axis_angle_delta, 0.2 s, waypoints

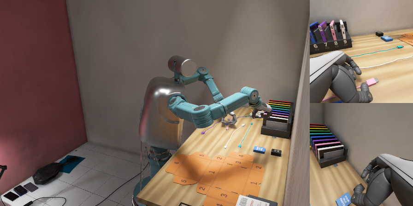R 562 -352 219, 1 38 -93, 100 -4 0, 11, tips 17 28 106, 18 66 108, 6 43 74. L 494 -5 24, -30 -54 -79, -88 48 0, 14, tips 17 -26 106, 17 -67 108, 6 -43 74. Base. Camera -28 -1631 804, 1 94 -34, 100 -2 -5

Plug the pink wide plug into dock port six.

right position: 0.0 0.0 0.0; gripper: 1.1; thumb: 0.0 0.0 0.0; index: 0.0 0.0 0.0; middle: 0.0 0.0 0.0
left position: -0.7 -1.4 -2.0; rotation: -0.52 -0.35 0.78 1.0; gripper: 1.4; thumb: 0.0 0.0 0.0; index: 0.0 0.0 0.0; middle: 0.0 0.0 0.0
base: 0.0 0.0 0.0
